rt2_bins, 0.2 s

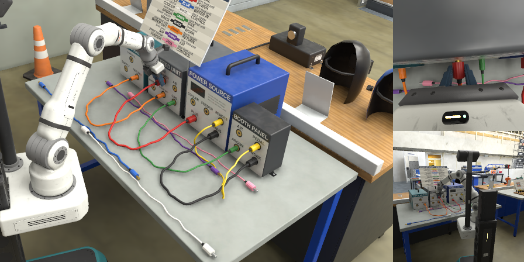R 589 405 138, 37 12 -92, 33 -94 1, 27. Base. Camera 35 -1289 1162, 33 74 -59, 93 -36 7

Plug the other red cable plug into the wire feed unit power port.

0 135 130 128 128 129 129 254 128 128 128
